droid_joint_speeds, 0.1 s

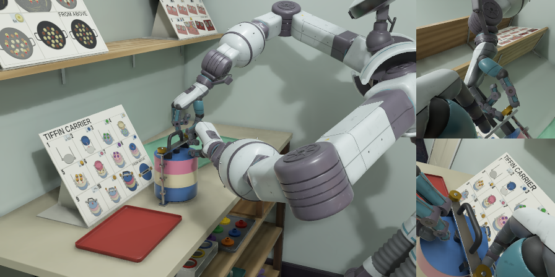R joints 139 38 -120 113 75 -40 47, 707 -21 198, 0 0 -100, 80 60 0, 11, tips 22 36 153, 23 81 155, 9 54 92. L joints 91 65 -92 126 -60 -25 120, 664 78 181, 66 -51 -55, -32 48 -82, 3, tips 21 -41 153, 24 -75 155, 9 -54 93. Torso joints 457. Base. Camera 280 1416 635, 23 -93 -29, -97 -24 1

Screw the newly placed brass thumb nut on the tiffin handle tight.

[-0.15, -0.09, 0.26, 0.19, -0.71, -0.97, 1.72, 1.00, 0.004, 0.018, -0.007, 0.001, -0.013, -0.005, 0.000, 0.000, 0.000, 0.01, 0.00, 0.00, 0.01, 0.01, 0.00, 0.00, 0.83, 0.000, 0.000, 0.000, 0.000, 0.000, 0.000, 0.000, 0.000, 0.000, -0.003, 0.000, 0.000, 0.00]
